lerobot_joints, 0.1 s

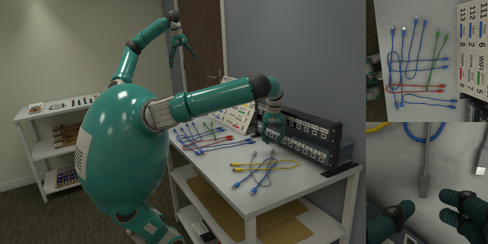R joints 113 67 -105 80 110 -68 -97, 579 -299 863, 0 4 -100, -60 80 3, 25, tips 0 -21 145, 12 21 147, -12 21 146. L joints 147 71 -80 91 -64 111 40, 457 206 1235, 17 5 -98, 95 -27 15, 126, tips 0 75 145, 12 -74 147, -12 -74 147. Torso joints 423. Base. Camera -340 -1006 1413, 49 80 -35, 82 -56 -11
{"right_j1.pos": 113.5, "right_j2.pos": 67.4, "right_j3.pos": -105.0, "right_j4.pos": 80.0, "right_j5.pos": 110.2, "right_j6.pos": -68.2, "right_j7.pos": -96.7, "right_grip.pos": 20, "right_thumb_x.pos": 0.0, "right_thumb_y.pos": -21.5, "right_thumb_z.pos": 145.4, "right_index_x.pos": 11.5, "right_index_y.pos": 20.8, "right_index_z.pos": 146.5, "right_middle_x.pos": -11.5, "right_middle_y.pos": 20.6, "right_middle_z.pos": 146.2, "left_j1.pos": 146.5, "left_j2.pos": 71.3, "left_j3.pos": -80.0, "left_j4.pos": 91.5, "left_j5.pos": -63.9, "left_j6.pos": 110.7, "left_j7.pos": 40.0, "left_grip.pos": 100, "left_thumb_x.pos": 0.0, "left_thumb_y.pos": 75.1, "left_thumb_z.pos": 145.4, "left_index_x.pos": 11.5, "left_index_y.pos": -74.0, "left_index_z.pos": 146.6, "left_middle_x.pos": -11.5, "left_middle_y.pos": -74.0, "left_middle_z.pos": 146.6, "t1.pos": 423.2, "forward.pos": 0.0, "left.pos": 0.0, "turn_left.pos": 0.0}

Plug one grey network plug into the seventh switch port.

{"right_j1.pos": 112.6, "right_j2.pos": 67.9, "right_j3.pos": -105.3, "right_j4.pos": 80.8, "right_j5.pos": 109.7, "right_j6.pos": -67.0, "right_j7.pos": -94.1, "right_grip.pos": 20, "right_thumb_x.pos": 0.0, "right_thumb_y.pos": -21.0, "right_thumb_z.pos": 145.5, "right_index_x.pos": 11.5, "right_index_y.pos": 20.9, "right_index_z.pos": 146.5, "right_middle_x.pos": -11.5, "right_middle_y.pos": 19.9, "right_middle_z.pos": 146.2, "left_j1.pos": 146.6, "left_j2.pos": 71.2, "left_j3.pos": -80.0, "left_j4.pos": 91.4, "left_j5.pos": -63.9, "left_j6.pos": 110.7, "left_j7.pos": 40.0, "left_grip.pos": 100, "left_thumb_x.pos": 0.0, "left_thumb_y.pos": 75.1, "left_thumb_z.pos": 145.4, "left_index_x.pos": 11.5, "left_index_y.pos": -74.0, "left_index_z.pos": 146.6, "left_middle_x.pos": -11.5, "left_middle_y.pos": -74.0, "left_middle_z.pos": 146.6, "t1.pos": 423.2, "forward.pos": -0.1, "left.pos": 0.1, "turn_left.pos": 0.0}
